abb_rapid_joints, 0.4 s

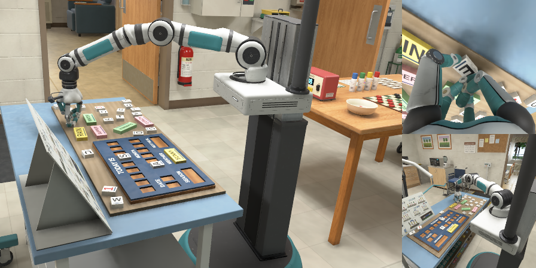R joints 22 75 43 0 62 82, 737 -271 31, 0 0 -100, -24 -97 0, 35, tips 0 -37 146, -20 7 93, 12 16 148, -11 17 148, 13 4 122. Torso joints 698. Base. Camera 806 1489 684, -33 -87 -37, -94 33 7
MoveAbsJ [21.8,75.0,42.8,0.1,62.1,81.9], vmax, fine, tool0;
g_MoveTo 35.3;
Set_thumb [0.0,-36.8,145.8];
Set_index [-19.6,6.9,93.0];
Set_middle [11.6,16.4,147.7];
Set_ring [-11.2,16.6,148.0];
Set_little [12.9,4.3,122.3];
Set_torso [697.6];
Set_base [0.0,0.0,0.0];

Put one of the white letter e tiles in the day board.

MoveAbsJ [19.8,65.6,55.0,0.1,58.8,78.2], vmax, fine, tool0;
g_MoveTo 20.8;
Set_thumb [0.0,-27.6,142.4];
Set_index [-19.5,6.7,93.4];
Set_middle [8.5,8.2,144.1];
Set_ring [-8.8,9.6,145.2];
Set_little [13.8,5.0,120.8];
Set_base [-0.1,-0.1,0.0];
